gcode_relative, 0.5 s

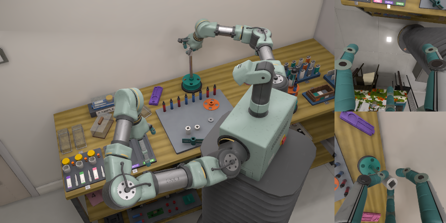R 638 -473 283, 52 -14 -84, 25 -92 30, 29, tips 0 -13 148, 20 11 147, -27 16 146. L 338 302 464, 0 0 -100, 0 -100 0, 142, tips 0 82 147, 71 -41 147, -71 -41 147. Base. Camera -240 797 1429, 45 -52 -73, -81 -58 -8

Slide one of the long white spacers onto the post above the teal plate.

T1 G91 G1 X0.2 Y0.5 Z-91.4 A-2.1 B-0.2 C-0.1 S13.7
